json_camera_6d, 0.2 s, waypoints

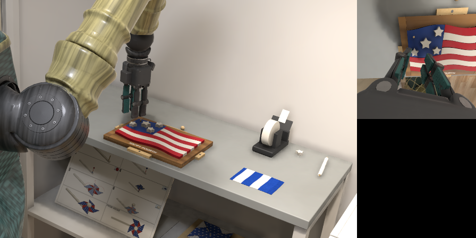R -138 -32 1765, -9 91 41, 64 37 -68, 34. Camera 782, 10 -91 -40
{"arm": {"position": [-0.138, -0.032, 1.765], "rotation": [0.763, -0.196, 0.616, 0.640, 0.366, -0.676], "gripper": 0.034}}

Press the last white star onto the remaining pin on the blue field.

{"arm": {"position": [-0.086, -0.066, 1.746], "rotation": [0.831, -0.153, 0.535, 0.549, 0.386, -0.741], "gripper": 0.045}}
